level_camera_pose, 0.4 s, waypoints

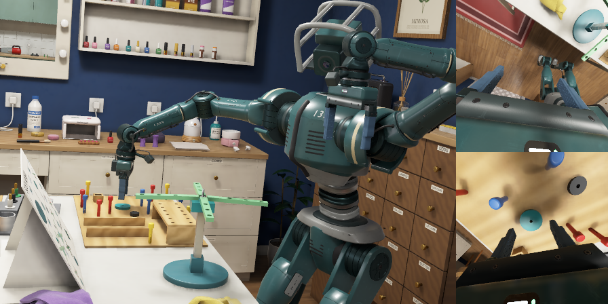R -309 543 2046, -1 100 -1, 4 -1 -100, 70. L 284 185 1352, 0 100 0, -54 0 84, 110. Base. Camera 603, 2 17 98, 100 -10 0
R423636761499600499504499400070 L571546588500600500446500584110 B500500500

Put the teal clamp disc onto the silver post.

R423645762
